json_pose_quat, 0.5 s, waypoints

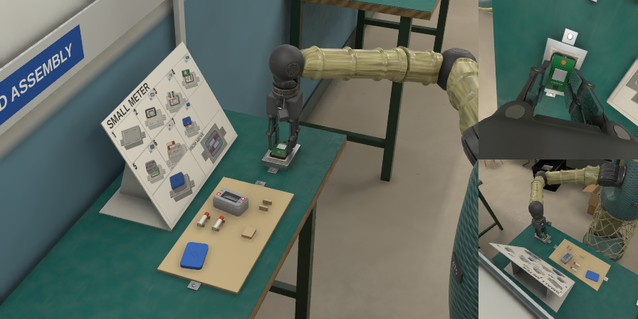R 472 -611 850, 1 0 -100, 92 -40 1, 35. Camera 613 988 1936, -1 -81 -58, -100 2 -1
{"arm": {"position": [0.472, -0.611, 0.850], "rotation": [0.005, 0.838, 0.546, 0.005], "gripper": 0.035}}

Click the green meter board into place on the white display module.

{"arm": {"position": [0.472, -0.611, 0.847], "rotation": [0.001, 0.838, 0.546, 0.003], "gripper": 0.025}}
